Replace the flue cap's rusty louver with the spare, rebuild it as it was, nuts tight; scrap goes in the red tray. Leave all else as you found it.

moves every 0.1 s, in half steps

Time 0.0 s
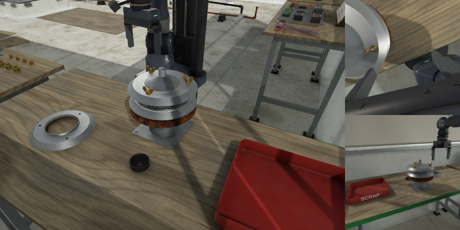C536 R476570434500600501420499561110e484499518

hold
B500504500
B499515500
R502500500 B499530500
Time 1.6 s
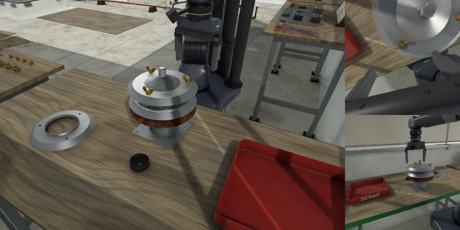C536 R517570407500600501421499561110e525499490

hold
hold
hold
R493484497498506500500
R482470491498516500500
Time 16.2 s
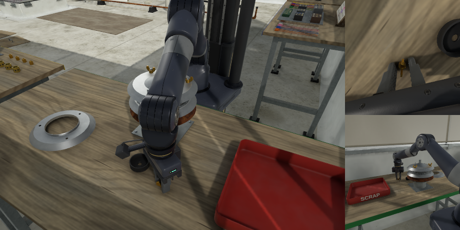C536 R493626342500600501450499587027e510538420

hold
R500488502
R500474502
R501448504
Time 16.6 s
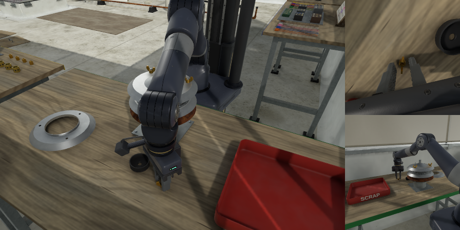C536 R493623342500600501450499587027e510537420

R501416508500502500500
R503394518500506500500
R508386533500510500500
R514388550500516500500
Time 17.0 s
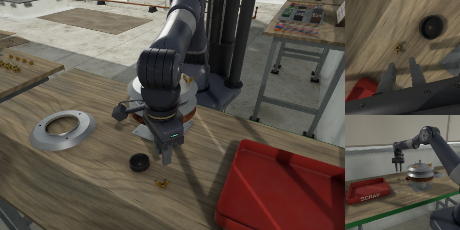C536 R494600347500600501455499590027e511529427

R519396568500522500500
R523412581500528500500
R526424593500532500500
R529432602502536500500
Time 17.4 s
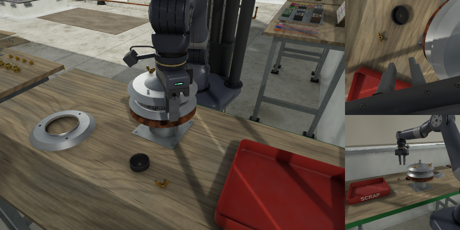C536 R500582365500600500476500597027e516514445

R530444606502536500500
R531452612502538500500
R534458614500538500500
R532472608500538500500
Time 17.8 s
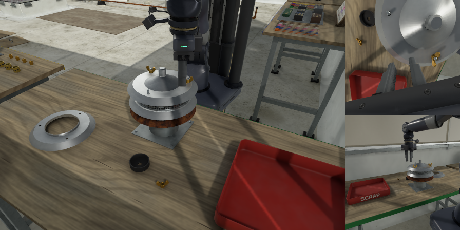C536 R507572388500600500504500600027e521503468

R530486604502536500500
R521510581502528500500
R513538546502516500500
R505548517502506500500
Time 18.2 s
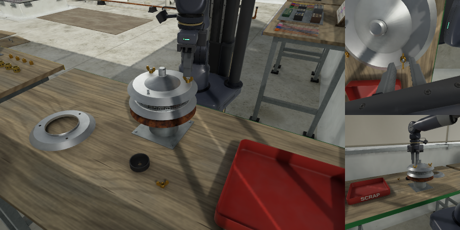C536 R511576402500600501521499598027e524500484

R501542504
R498528502500500500473
hold
hold
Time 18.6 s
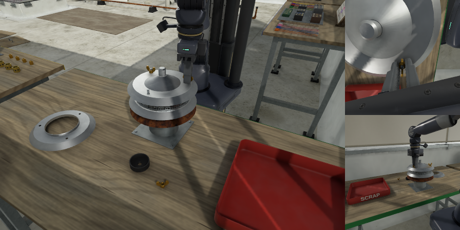C536 R511581402500600501522499598012e524500483

hold
hold
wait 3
R500498502500486500500
R500498502500468500500
